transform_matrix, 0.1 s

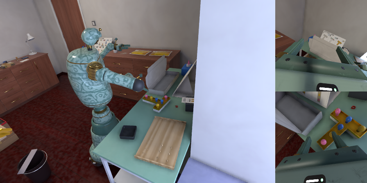R 447 -120 135, 70 3 -72, 4 -100 0, 69. L 462 409 396, 90 -44 -7, -44 -90 7, 110. Base. Camera 81 -1339 882, 20 83 -52, 95 -30 -13
right matrix: 0.717 0.039 0.696 0.447 0.031 -0.999 0.025 -0.120 0.697 0.003 -0.718 0.135; gripper: 0.069
left matrix: 0.096 -0.435 0.895 0.462 0.036 -0.897 -0.440 0.409 0.995 0.075 -0.071 0.396; gripper: 0.110
base: 0.000 0.000 0.000

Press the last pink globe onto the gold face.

done
